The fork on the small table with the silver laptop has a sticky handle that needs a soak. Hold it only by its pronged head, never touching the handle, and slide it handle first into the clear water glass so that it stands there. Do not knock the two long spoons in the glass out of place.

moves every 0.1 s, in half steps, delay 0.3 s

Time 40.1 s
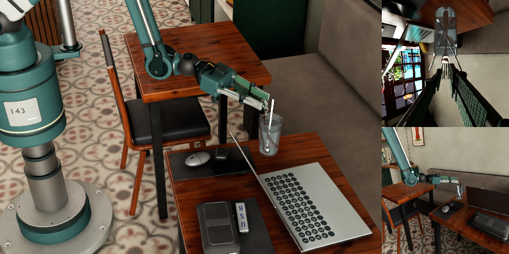C537 R549740600578512438562497578023e431599658

hold
hold
R492488506502500502500
R484472514504500504500
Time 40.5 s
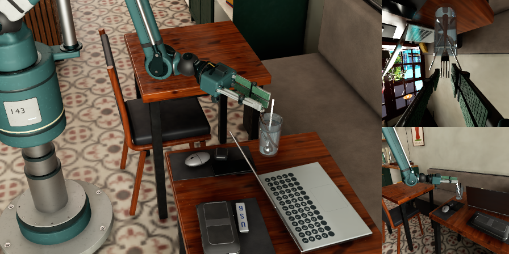C537 R549740600578512438562497578034e430599658

R472452522504500506500
R466442525506500508500
R459434529506500508500
R461436531506498506500
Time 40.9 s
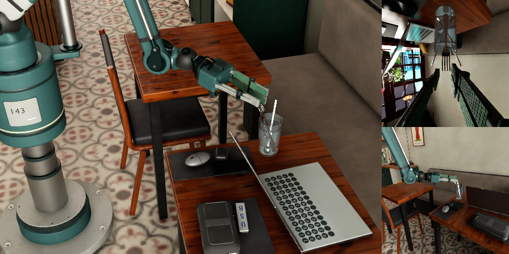C537 R547736602577515438563497578034e427595659

R463436531506498506500
R464438527504500506500
R470450521502500504500
R480466516502500502500
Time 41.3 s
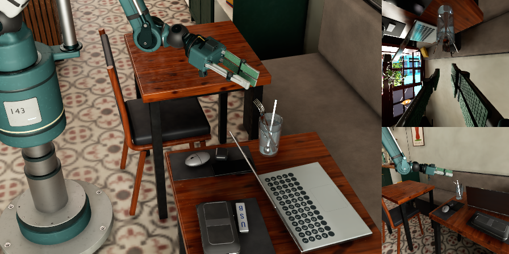C537 R538722609576524440562497578034e409578665

R492482508
hold
hold
hold
